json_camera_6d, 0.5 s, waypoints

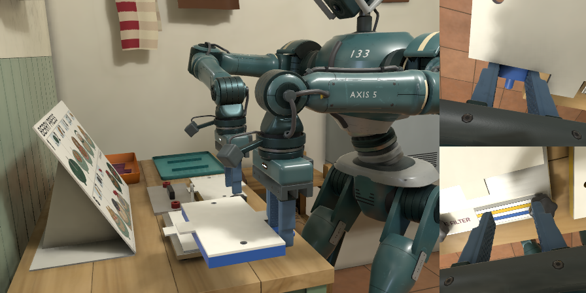R 30 85 932, 6 97 23, -25 -21 95, 43. L 90 129 621, 3 97 23, -27 -22 94, 29. Base. Camera 381, -4 -97 -23
{"right": {"position": [0.030, 0.085, 0.932], "rotation": [-0.966, 0.110, -0.236, -0.254, -0.205, 0.945], "gripper": 0.043}, "left": {"position": [0.090, 0.129, 0.621], "rotation": [-0.963, 0.092, -0.254, -0.268, -0.217, 0.939], "gripper": 0.029}, "base": [0.000, 0.000, 0.000]}

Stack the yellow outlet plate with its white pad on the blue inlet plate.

{"right": {"position": [0.037, 0.055, 1.122], "rotation": [-0.966, 0.102, -0.238, -0.255, -0.211, 0.944], "gripper": 0.043}, "left": {"position": [0.047, 0.088, 0.779], "rotation": [-0.963, 0.088, -0.254, -0.267, -0.221, 0.938], "gripper": 0.000}, "base": [0.000, 0.000, 0.000]}
